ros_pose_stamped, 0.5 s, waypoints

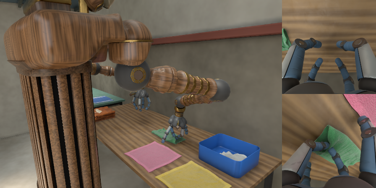R 681 67 32, 2 19 -98, 11 98 19, 1, tips 0 -12 175, 116 0 177, 0 8 173, -116 0 177. L 729 505 149, 0 0 -100, -61 79 0, 70, tips 0 45 179, 45 0 179, 0 -45 179, -45 0 179. Base. Camera -314 -770 649, 62 76 -22, 77 -64 -4
right_pose: {position: {x: 0.6812, y: 0.0669, z: 0.0319}, orientation: {x: 0.058, y: 0.994, z: 0.094, w: 0.006}}
right_gripper: {position: 0.0010}
right_thumb: {thumb_x: 0.0000, thumb_y: -0.0122, thumb_z: 0.1754}
right_index: {index_x: 0.1161, index_y: -0.0003, index_z: 0.1771}
right_middle: {middle_x: 0.0002, middle_y: 0.0084, middle_z: 0.1731}
right_ring: {ring_x: -0.1160, ring_y: 0.0000, ring_z: 0.1771}
left_pose: {position: {x: 0.7292, y: 0.5049, z: 0.1492}, orientation: {x: 0.323, y: -0.946, z: 0.002, w: 0.001}}
left_gripper: {position: 0.0699}
left_thumb: {thumb_x: 0.0000, thumb_y: 0.0449, thumb_z: 0.1786}
left_index: {index_x: 0.0445, index_y: -0.0001, index_z: 0.1788}
left_middle: {middle_x: 0.0002, middle_y: -0.0446, middle_z: 0.1788}
left_ring: {ring_x: -0.0446, ring_y: -0.0001, ring_z: 0.1787}
base: {forward: 0.0000, left: 0.0000, turn_left: 0.000}

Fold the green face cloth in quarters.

right_pose: {position: {x: 0.6807, y: 0.0612, z: 0.0245}, orientation: {x: 0.058, y: 0.995, z: 0.081, w: 0.005}}
right_gripper: {position: 0.0000}
right_thumb: {thumb_x: 0.0000, thumb_y: -0.0033, thumb_z: 0.1699}
right_index: {index_x: 0.1194, index_y: -0.0003, index_z: 0.1752}
right_middle: {middle_x: 0.0002, middle_y: -0.0031, middle_z: 0.1661}
right_ring: {ring_x: -0.1193, ring_y: 0.0000, ring_z: 0.1752}
left_pose: {position: {x: 0.7292, y: 0.5046, z: 0.1491}, orientation: {x: 0.323, y: -0.946, z: -0.001, w: 0.002}}
left_gripper: {position: 0.0700}
left_thumb: {thumb_x: 0.0000, thumb_y: 0.0450, thumb_z: 0.1786}
left_index: {index_x: 0.0447, index_y: -0.0001, index_z: 0.1788}
left_middle: {middle_x: 0.0002, middle_y: -0.0448, middle_z: 0.1788}
left_ring: {ring_x: -0.0447, ring_y: -0.0001, ring_z: 0.1787}
base: {forward: 0.0000, left: 0.0003, turn_left: 0.000}
